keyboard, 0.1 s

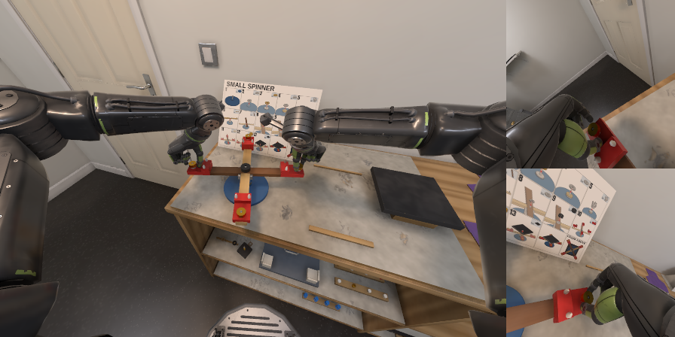R 154 375 408, 0 100 1, 65 0 76, 9, tips 16 30 125, 15 63 125, 6 45 63, -10 42 56, -22 41 51. L -203 376 420, 0 100 1, 97 0 -26, 19, tips 15 -23 124, 15 -71 125, 6 -43 74, -10 -40 66, -21 -39 59. Base. Head 3 44. Camera 510, 0 69 72, 100 0 0

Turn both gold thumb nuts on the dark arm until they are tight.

R> a1 q1 x9 thumb 0 -8 2 index -1 7 2 L> d1 w1 x7
